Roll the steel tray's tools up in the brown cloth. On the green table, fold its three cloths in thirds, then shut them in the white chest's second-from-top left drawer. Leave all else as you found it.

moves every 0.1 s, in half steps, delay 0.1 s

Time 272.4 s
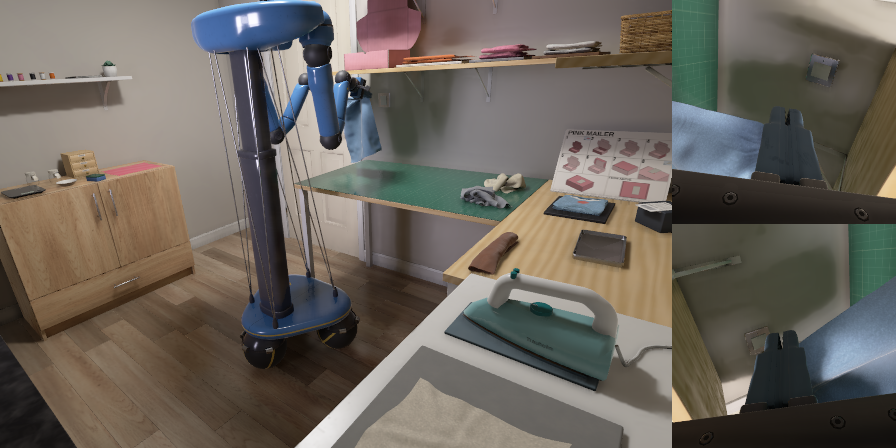C521 R544531790559541569474591469002e492570703 L497531831559540569526409531002e419570764

L500500500
hold
hold
hold
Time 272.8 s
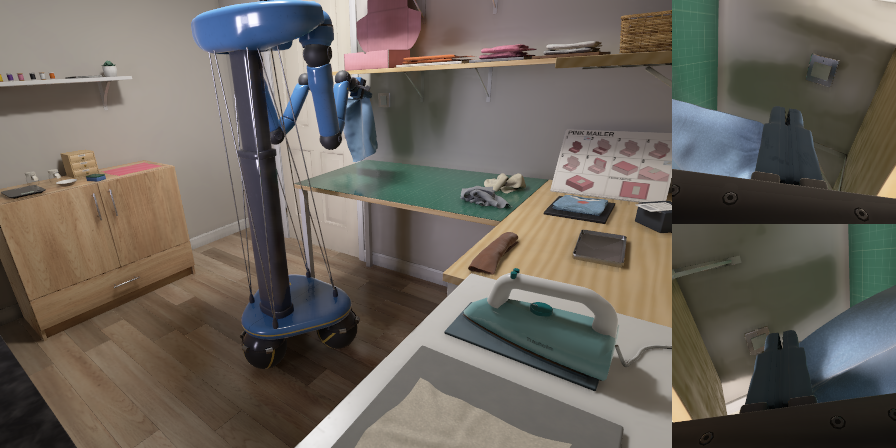C521 R544531791559541569474591469002e492570703 L497532831559541569526409531002e419570764

hold
hold
hold
hold
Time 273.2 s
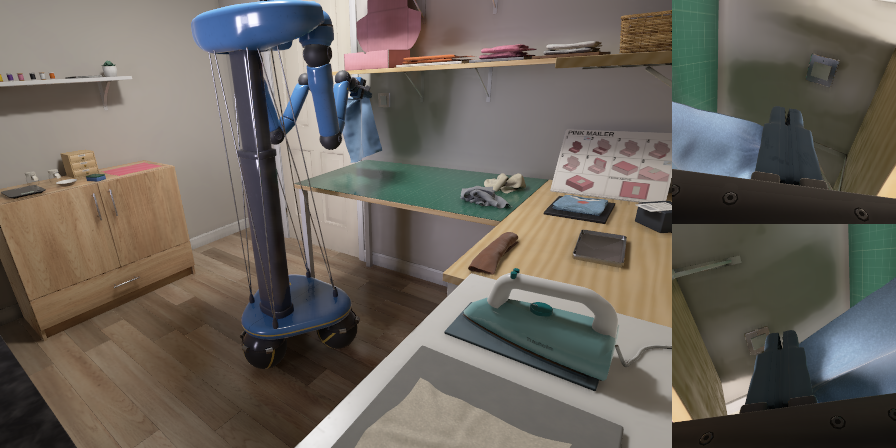C521 R544531790559541569474591469002e492570703 L497532831559540569526409531002e419570764

hold
hold
hold
hold
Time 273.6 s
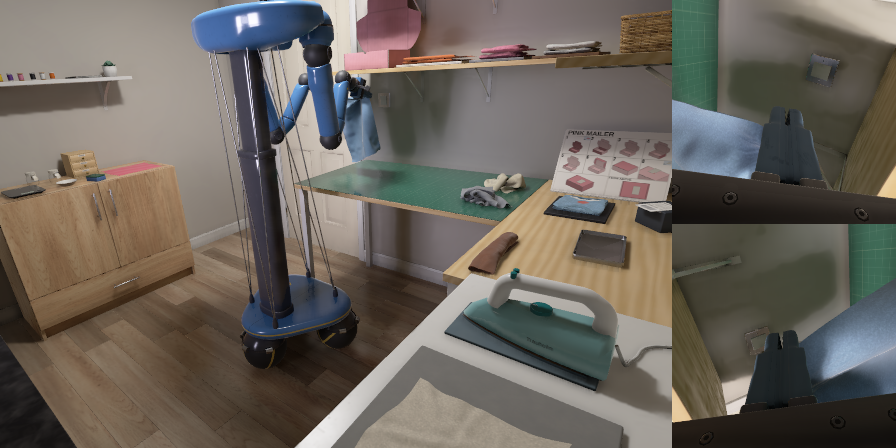C521 R544531791559541569474591469002e492570703 L497532831559540569526409531002e419570764

hold
hold
hold
hold
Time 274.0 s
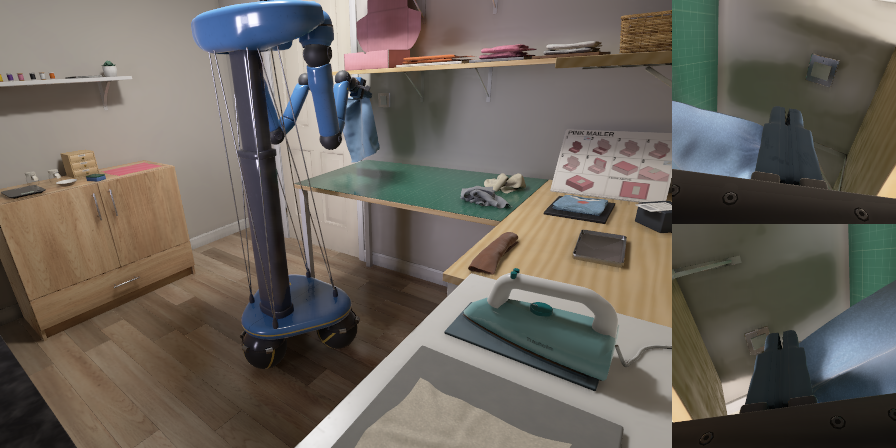C521 R544531791559541569474591469002e492570703 L497532831559540569526409531002e419570764

hold
hold
hold
hold
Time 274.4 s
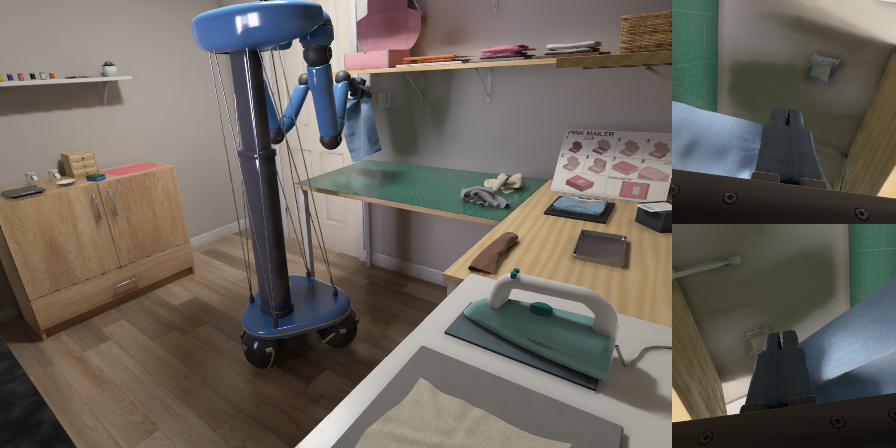C521 R544531791559541569474591469002e492570703 L497532831559540569526409531002e419570764

hold
hold
hold
hold
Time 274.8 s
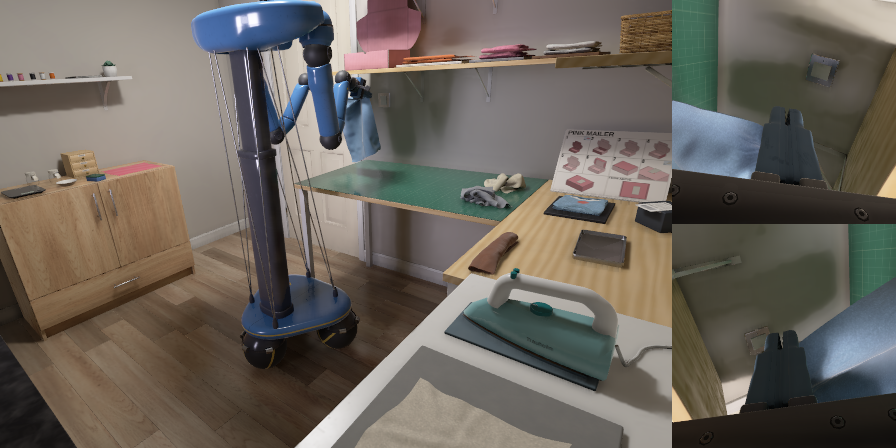C521 R544531791559541569474591469002e492570703 L497532831559540569526409531002e419570764

hold
hold
hold
hold
